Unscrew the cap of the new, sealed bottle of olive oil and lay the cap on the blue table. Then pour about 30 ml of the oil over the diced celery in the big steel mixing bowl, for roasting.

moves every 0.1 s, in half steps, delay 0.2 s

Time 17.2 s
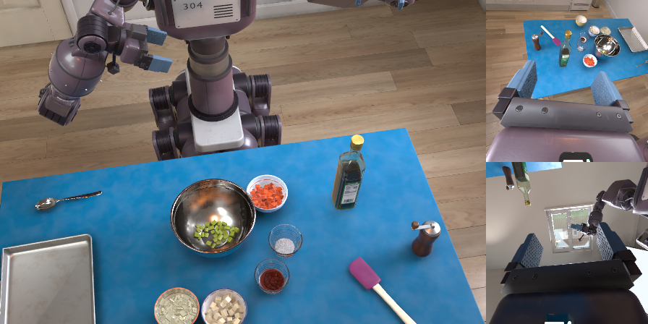C555 R447753512587547516478507597094e364806516 L580742540486541410401502517094e614795622

hold
R502500499503502501500 L500506496500502500500
R506502499506502504500 L500516487498506501500
R514504497512506505500 L503532470496512504500
R522506496520510508468 L504550453494520505500
R527508496526512512500 L503562443492524506500
R530508496528514515500 L504570436492526506500
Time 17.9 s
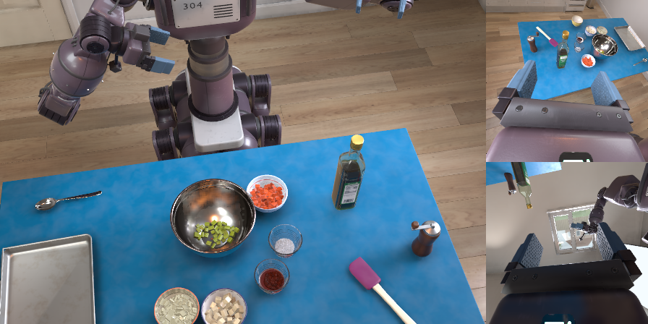C555 R449754512585549517483497598079e364804515 L580749534477539411403501526094e613802620

R531506496528516515500 L505572433492528506500
R533506495528516515500 L505574433491528509500
R531506496526516516500 L505574433491528509500
R530506494526518516500 L505574435492528506500
R530504494526518516500 L505574435490528507500
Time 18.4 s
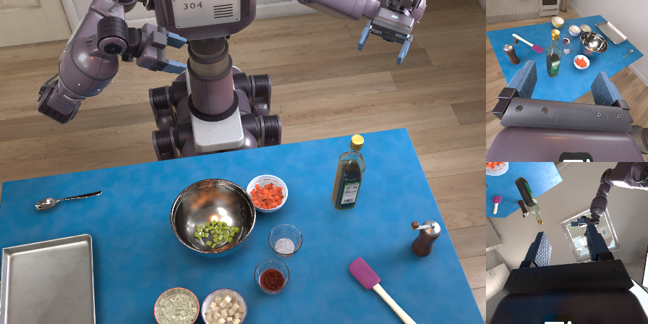C555 R457755511581556519497472596062e366798512 L581767517454530417412497548094e607816614

R531502496524520517500 L507574434490528507500e462548443
R531502496522520518500 L507574434492528506500e462540438
R530502494521520516500 L507574434492528506500
R530500494521522516500 L505574435492528506500
R530500494521524516500 L505576435492528506500
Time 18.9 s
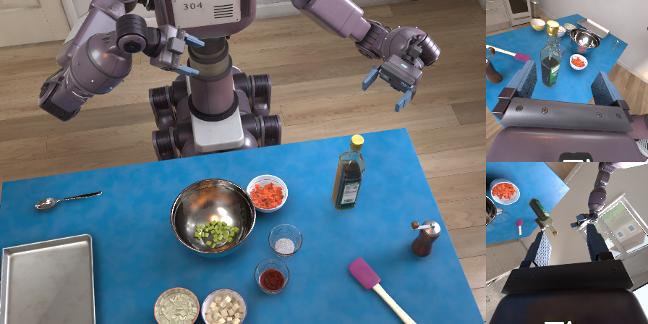C555 R467756509574565518523451584062e372788507 L582790497428519433431497573094e595831597

R530502494520524517500 L505576433494528505500
R531502496520524517500 L503574434494528505500
R530500494517524516500 L499570436496528504500
R528502493514524515500 L497570436496528502500
R525504496514522515500e527480491 L495564440496526502500
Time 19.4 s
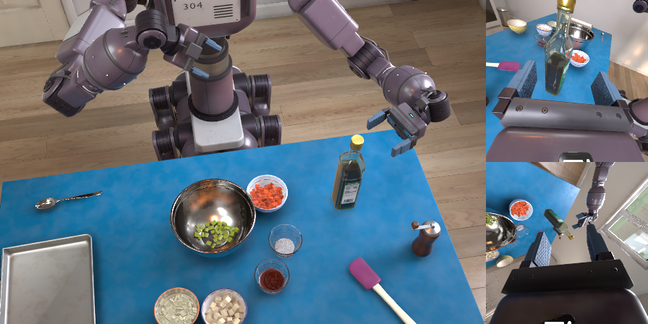C555 R474757508567573516546442567062e377781504 L583808481413511452452499588094e589831581

R522504496513520512500 L491556446498522501500
R518502496509518509500 L493544459502518499500
R511500499505512506500 L494528474501512497500
R507500501502506504500 L496516487499506498500
L499508494
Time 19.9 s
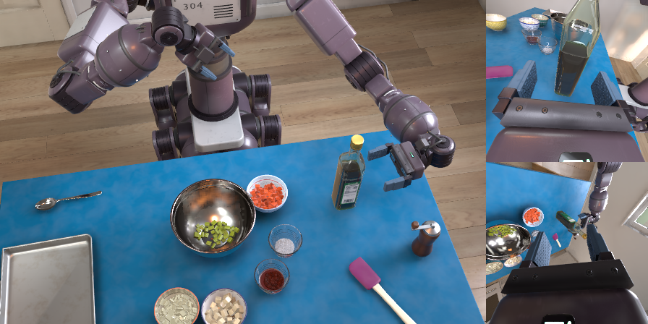C555 R481758506561579512565442550062e384774501 L580823467404508474474500596094e582817555

L501502497502500499500
hold
hold
L491504504500506500500
L481508507500512500500
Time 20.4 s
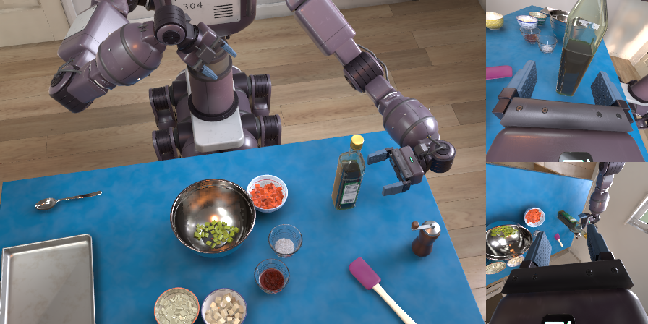C555 R481758506560579511566443549062e384774501 L580824466404509475474500597094e581816553

L462508505500514500500
L445506503500512500500
L436504498500508500500
L438502493e474536506
L446500491e476532505
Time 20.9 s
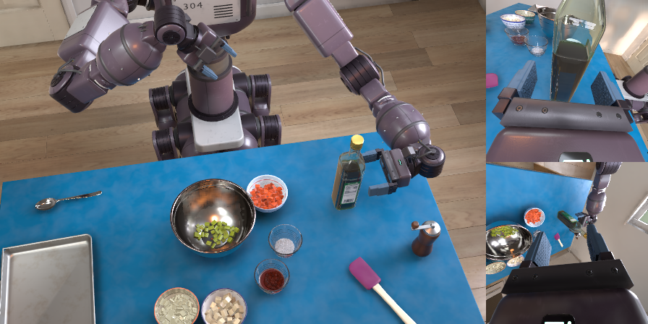C555 R481758506560579511566443549062e384774501 L570826468402509484484500599094e579818553

L454500494500500500460e482524504
L470498497500500500460
L483500497500500500460
L493502499
L497502499501500502460
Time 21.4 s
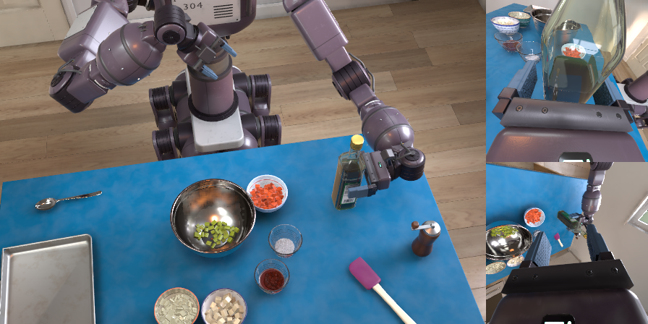C555 R481758506560579511566443549062e384774501 L558826466402509485485500599087e573826554

L500500500501500502460
L500500500500500500460
L500500500500500500490
L500500500500500500490
L500500500500500500490
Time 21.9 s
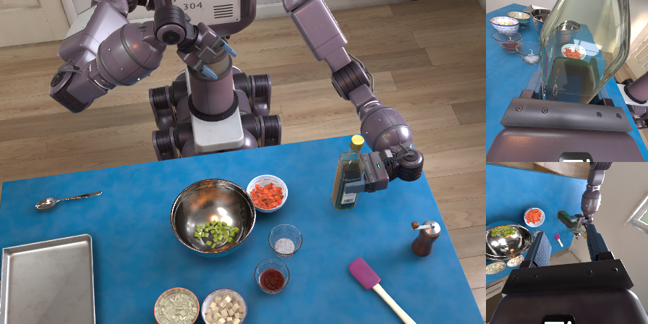C555 R481758506560579511566443549062e384774501 L558826466402509485485500599061e573826554

hold
hold
hold
hold
hold
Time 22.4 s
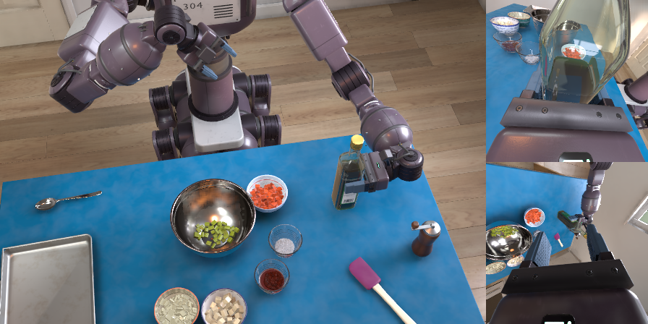C555 R481758506560579511566443549062e384774501 L558826466402509485485500599061e573826554

L502488499
L500476500
L500454500
L498442501
R498500501 L500448500
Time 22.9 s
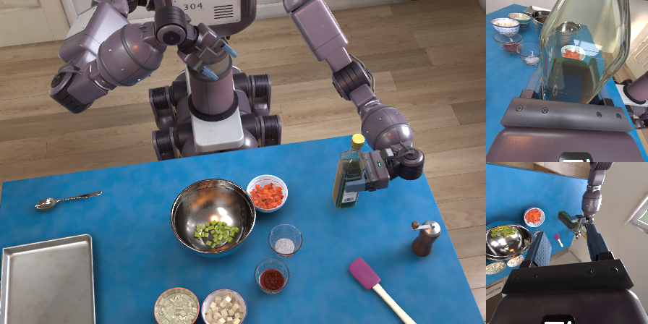C555 R481758506560579511566443549062e384774501 L558822466402509485485500599061e574826554

L500466500
L500482500
hold
hold
hold
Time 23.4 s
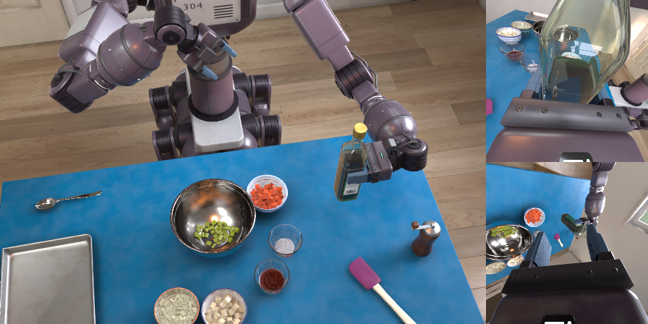C555 R481758506560579511566443549062e384774501 L558814466402509485485500599061e575824554

R504502500504504503500 L490500507497496499500
R508504498504508504500 L478500513496492497500
R517508498506516508500 L459502525493486495500
R523510497511524513500 L443502533487480493500
R528508497512530514500 L431504541486476494500e477574570
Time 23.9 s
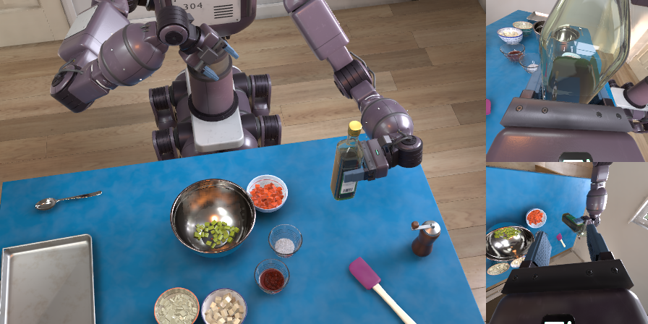C555 R483759505558581510571444542062e386773501 L553814468403511478479504598061e575830560

R530506494512532514500 L425502542485474492500e470570569
R530502494510534515500 L424502540485474492500
R530500494509534513500 L425502538485474492500
R530502494506534513500 L427502537485474492500
R530504494506534513500 L428500534485476492500
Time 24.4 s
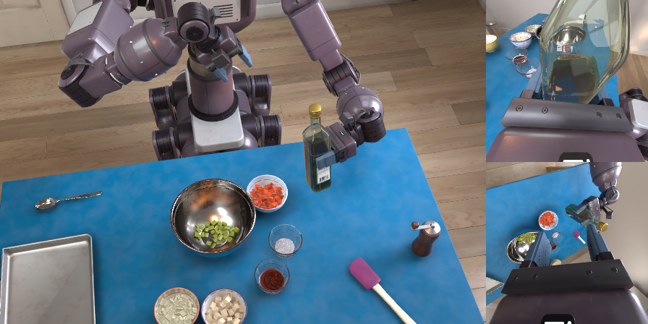C555 R492760504549587503587452513062e395765500 L533816478413514453456520588061e568848578

R530508494504536512500 L437498527487478491500e464534540
R532514493504536512500 L451496522490482494500
R530520492501536511500 L465496515492488497500
R530524492500538509500 L479496508495492498500
R530528494497538508500 L491498504
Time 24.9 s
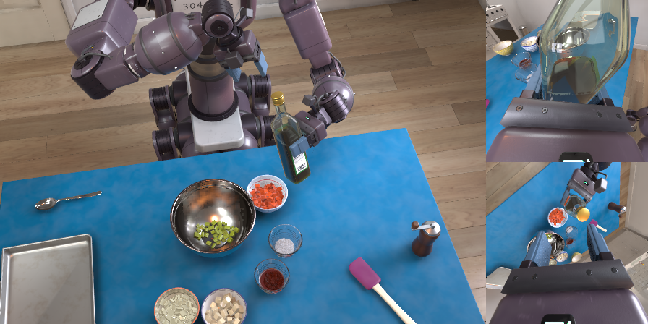C555 R500763502537592491590462480062e404758500 L518816485424514436442532575061e560856588

R530528492496536506500
R526524494496530506500
R520518495497524504500
R513510498496518502500
R506504499498512501500
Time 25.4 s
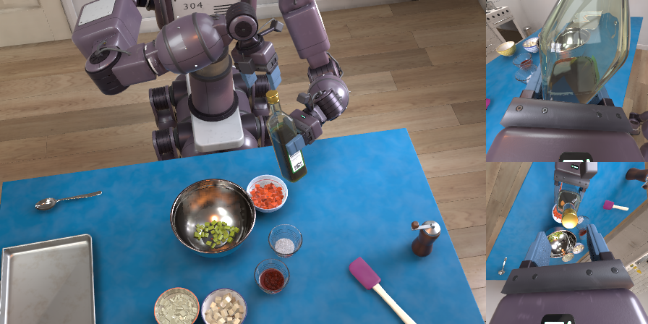C555 R507770500528594480583466456062e412756500 L517816485425514435441533574061e559856589

L498496501
hold
R501500502
hold
hold
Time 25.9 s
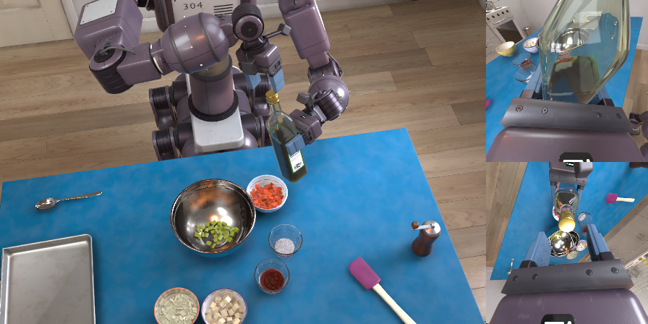C555 R508771499526594477580466450062e415755500 L517816485425514435441533574061e559856589

hold
R503506501
R507514501
R512526501 L501498502
R514532497
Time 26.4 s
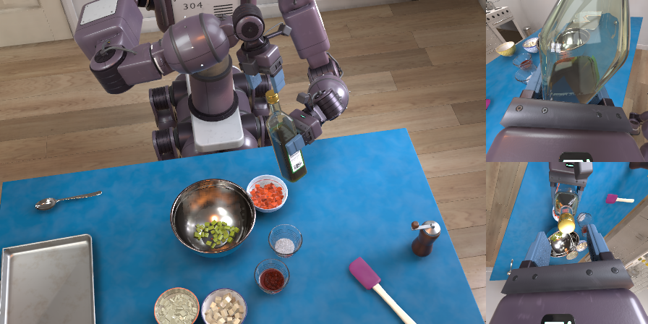C555 R509772499526594477580466450062e415756500 L517816485425514435441533574061e559856589

R513534496501502502500
R509530496501502502460 L500496500497500499500
R505522497500500500460
R503512496499500498460
R502506499
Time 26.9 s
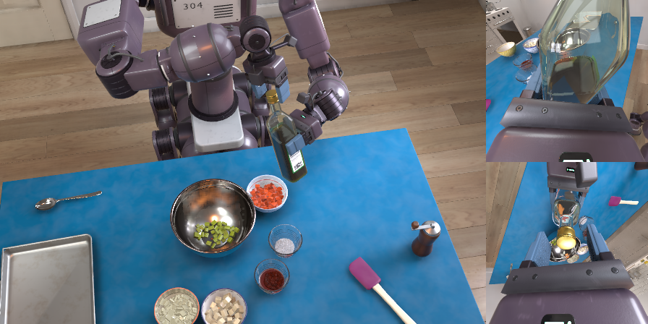C555 R512781498525594478580467449062e417760500 L517816485425513435442534574061e559856589

R500502500500500500460
R500500500500500500465
hold
hold
hold
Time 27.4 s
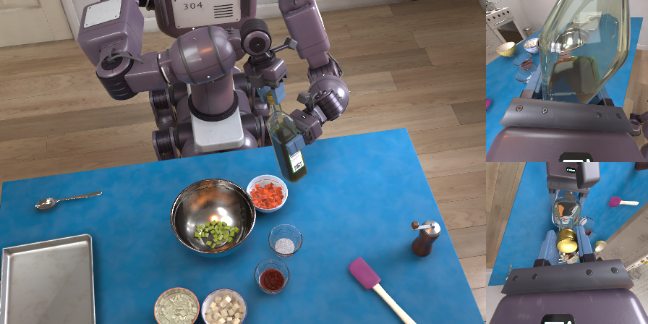C555 R512781498525594477579467449031e417761500 L517816485425513435441533574061e559856589

R501498502494474505500 L499498503499500498500
R500498500486446512500
R501500502478418518500
R501500502471398523500
R500500500470392524500
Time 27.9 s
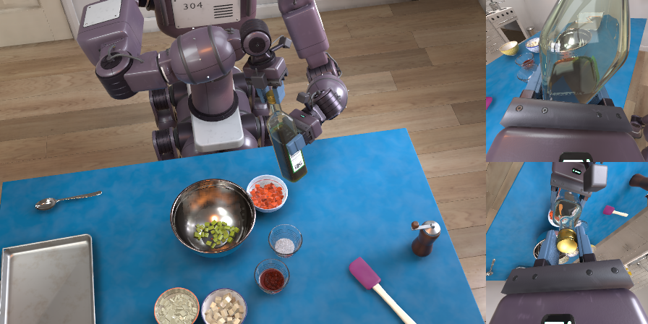C555 R512781498525594478591469472031e417760500 L517816485427512432439533572061e558857590

R500498500471394523500
R500498500471396523500 L498496501
R502498499470396521500
R502500499470396521500
R500500500470396521500
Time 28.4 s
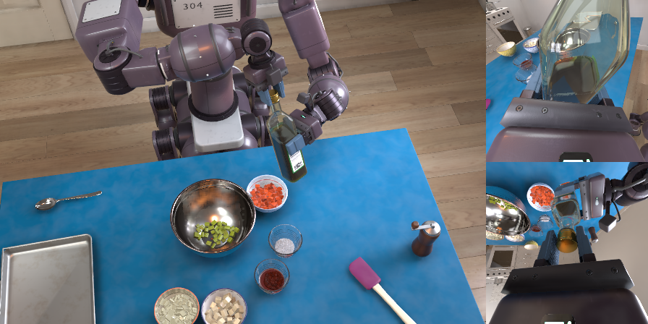C555 R512781498524595478567500574031e416756501 L517816485426513435441533574061e559856589

R502500499470396521500
R502500499470396521500
R503500501472396521500
R503500501472396521500
R503500501472394521500
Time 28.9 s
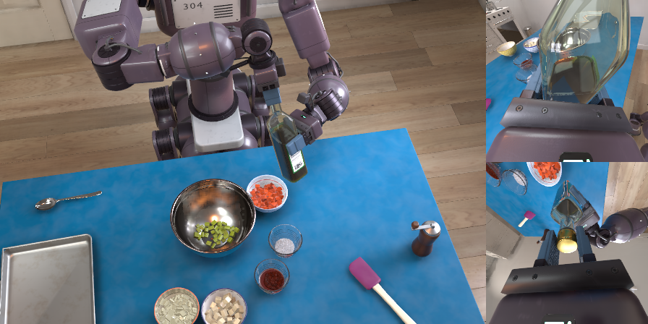C555 R512781498524595478474528592031e416753501 L517817485426513434441533574061e559856589

R503500501472394521500
R503500501472396521500
R503500501473396522500
R503500501473394522500
R503502501475394521500
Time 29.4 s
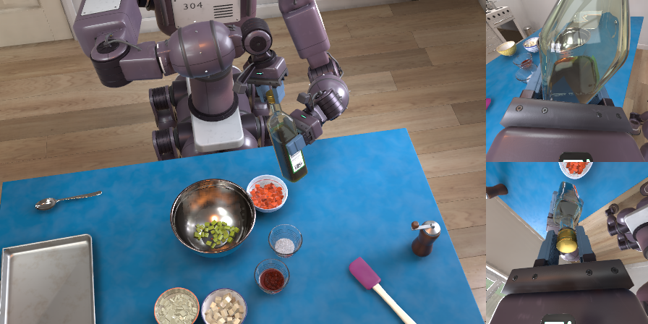C555 R512781498523594477409530529031e416751501 L517817485426514435441533574061e559856589

R501502502475396521500
R501502502473396522500
R503502501473394522500
R503502501475398521500
R500502500479410520500
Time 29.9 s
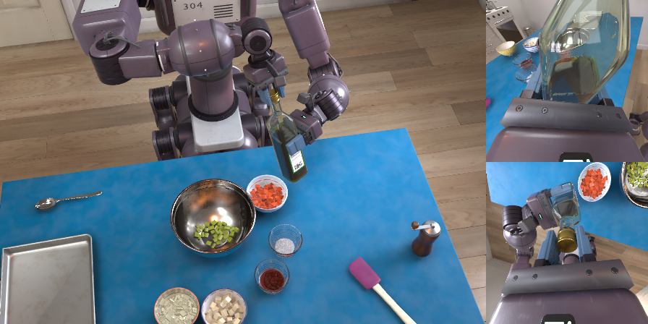C555 R512781498524594477431500427031e415749502 L517817485426513435441533574061e559856589

R501500502481428516500
R499496503489458510500
R499492503
R497488504
R497486504
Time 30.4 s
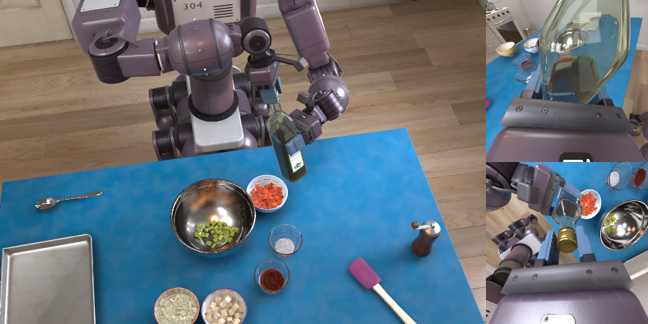C555 R512780498525594478479483404031e415748502 L517816485425513435441533574061e559856589

R497490504
hold
hold
R497488504
R490474507
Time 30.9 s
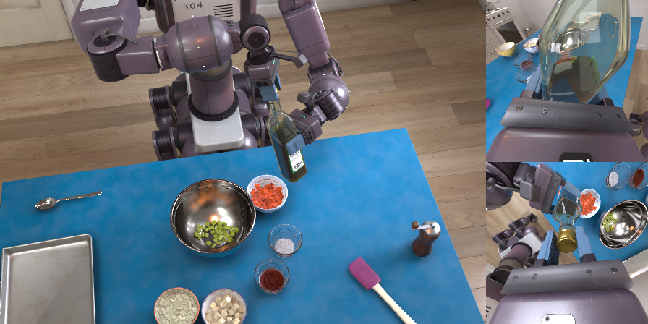C555 R512778499525594478478483404031e414747502 L517816485425513435441533574061e559856589

R473456509499506498500
R453450505499514498500
R435468495502524499500
R424492487502532499500
R419506480501534497500
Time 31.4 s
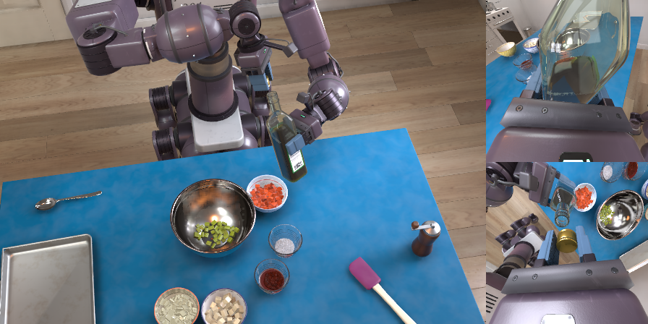C555 R504769500524594475471483406031e409742503 L517816485425513435442534574061e559856589

R417510481501534497500
R412520481504534498500
R409532478504534500500
R411546478504530500500
R414556480503524501500 L499498498
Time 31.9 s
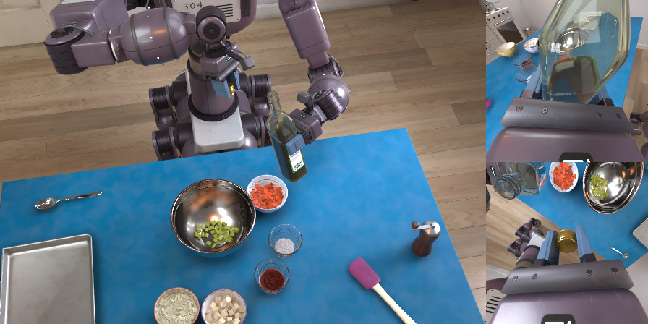C555 R481772495518594471442486420031e390743504 L517816485425513435442534574061e559856589

R420564482503520501500 L499494489499498498500
R425568484504516500500 L497488477496496496500
R428572482505514502500 L495480453492494493500
R428574482505514502500 L494476434488492490500
R431574483504514500500 L494472420487488487500
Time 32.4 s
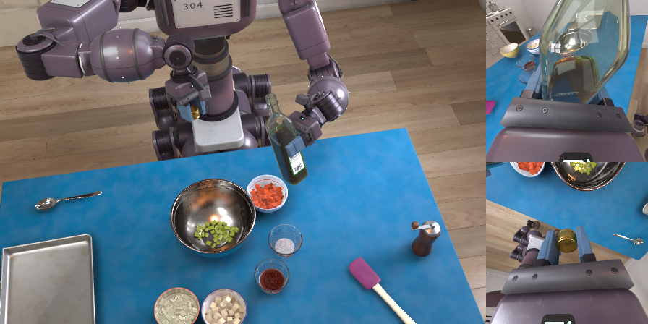C555 R457791489511595472426488434031e366753509 L516814480428514432441537571061e558855584

R429576484504512500500 L490472413487486487500e480476429
R429574484503512501500 L490474409487486487500e474474430
R429576484504514503500 L492480408486488485500e476470434
R434578484505512502500 L495484409484486486500
R440582487510510502500 L494490407485486487500
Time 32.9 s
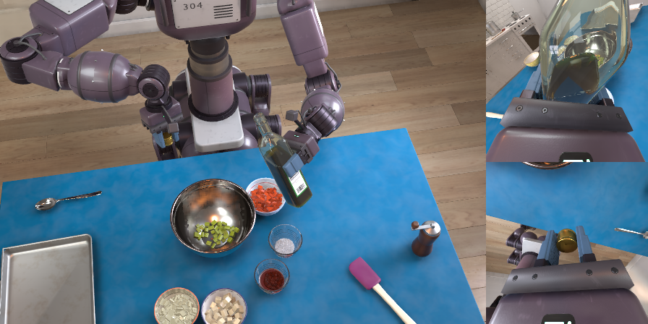C555 R438812484507596474418490443031e351763516 L514808456437513423440554559061e553847565

R452590493515508504500 L491496406487486487500
R464594496520508504500e495534503 L492498408486486485500
R480598501522504504500 L495504409484484486500
R494596505525500505500 L494508411486486485500
R498588505521500505500 L493508423488488486500
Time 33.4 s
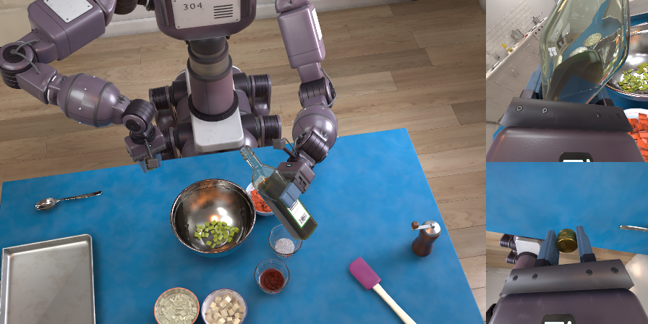C555 R427834482503599487415495448031e346770519 L512808432447510416441567545061e548840552

R499570503513500503500 L496506439490490489500
R499546503 L498506461492492493500
R499528503 L499502476e482486487
R501512502 L499500489e487494493
L499498498499498498500e497498499
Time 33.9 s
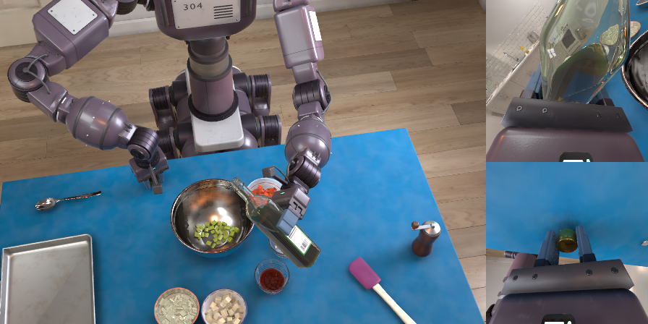C555 R426854483500600500415500448031e350782517 L510811415456506411444576533061e541829540

Le501500502
hold
hold
hold
R501502502
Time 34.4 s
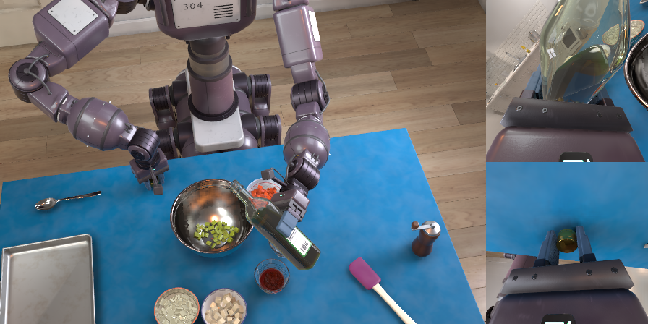C555 R426855483500600500415500448031e351782517 L510811415456506410444576532061e541829540

R501506502
R500510500
R500512500
R500510500
R498510501
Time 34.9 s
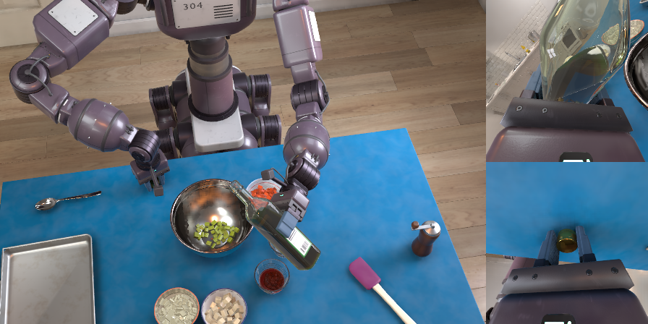C555 R426856483500600500415500447031e351783517 L510811415456506410444576532061e541829540

R498510501
R500500500
hold
hold
hold
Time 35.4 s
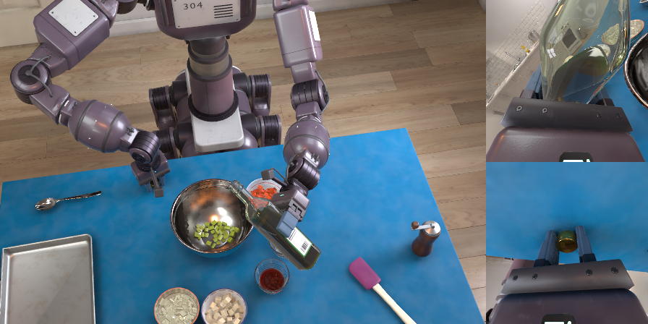C555 R427857483500600500415500447031e351784517 L510811415456506410444576532061e541829540

hold
hold
R499500503500500500531
hold
hold
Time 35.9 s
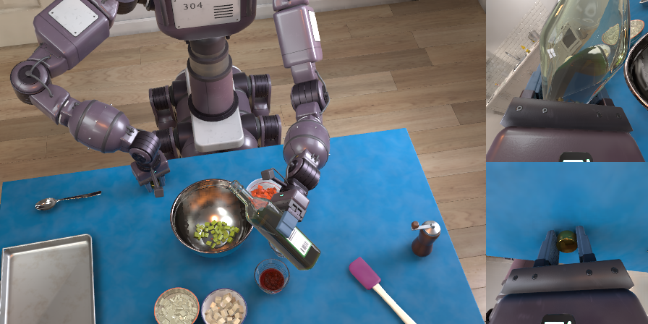C555 R427857483500600500415500448031e351784517 L510811415456506410444576532061e541829540

hold
hold
R500500500
R500496500 L500498500499500498500
R500486500 L500502500496500493500
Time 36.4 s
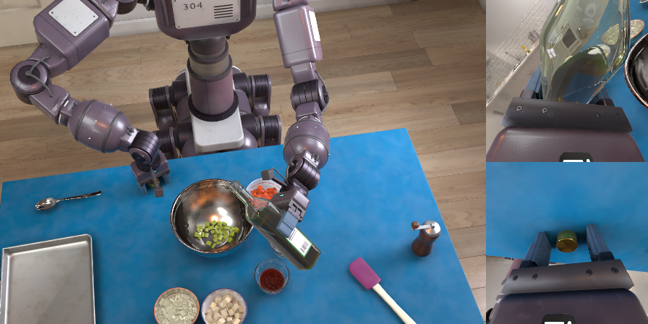C555 R426857483500600500415500447062e351784517 L510811415456506410444576532061e541829540

R500472500 L501506502491500487500
R499448503497500499500 L501510502487500478500
R500428504493500499500 L499514503484500472500
R499416507486500498500 L496514504484500472500
R497412513479500495500 L494512505484498472500
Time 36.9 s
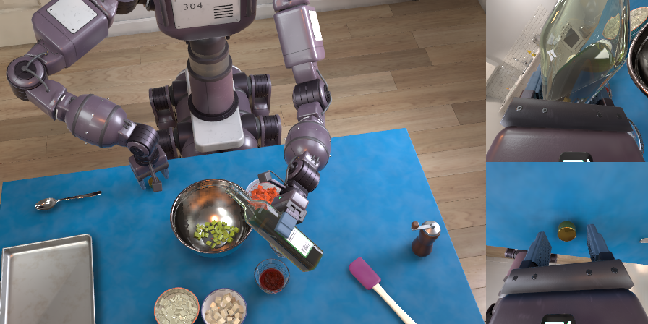C555 R426849483500600498415500448062e350781517 L510813415457505410454585526061e543829541

R496414518472500494500 L491506504483498470500
R496422518470500495500 L489500505483500470500
R496434515475500495500 L494496505487500475500
R499448512479500495500 L497494504489500479500
R497466508485500496500 L498490501489500483500
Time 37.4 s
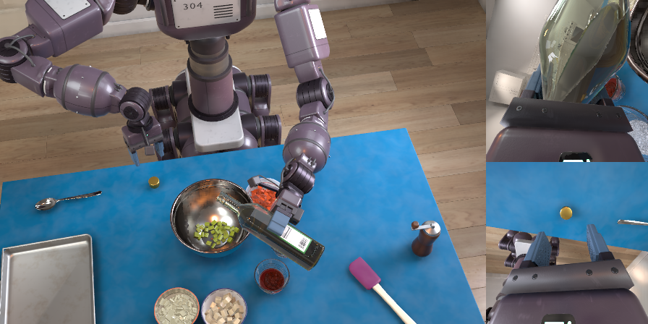C555 R426825487505596474415491449062e341767524 L508816416458502409480597511061e546829542

R498478505491500500500 L502488499491500487500
L502488499495500489500
L500490500496500491500
R500500500 L500490500496500493500e500498500
R501498502499500498500 L501492502496500496500
